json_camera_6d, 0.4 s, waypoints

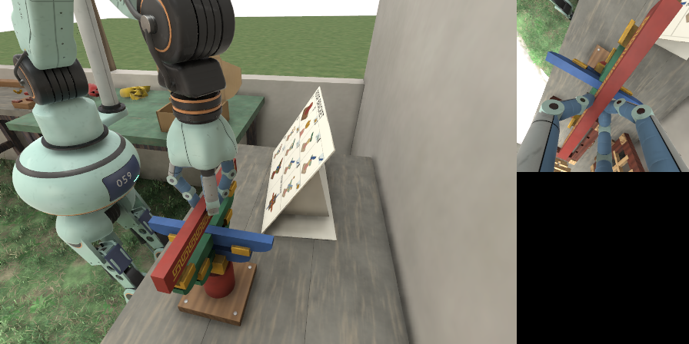R -79 49 412, -2 82 58, 98 15 -17, 10, tips 0 -21 146, 5 7 144, -6 7 143. Base. Camera 527, -3 -82 -57
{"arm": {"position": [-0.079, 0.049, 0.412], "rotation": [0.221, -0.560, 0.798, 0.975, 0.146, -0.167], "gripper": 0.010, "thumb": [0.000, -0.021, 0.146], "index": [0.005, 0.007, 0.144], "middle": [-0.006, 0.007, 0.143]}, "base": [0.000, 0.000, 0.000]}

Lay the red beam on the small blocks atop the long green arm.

{"arm": {"position": [-0.080, 0.049, 0.418], "rotation": [0.212, -0.557, 0.803, 0.977, 0.150, -0.154], "gripper": 0.000, "thumb": [0.000, 0.002, 0.135], "index": [-0.013, -0.008, 0.129], "middle": [0.011, -0.007, 0.129]}, "base": [0.000, 0.000, 0.000]}
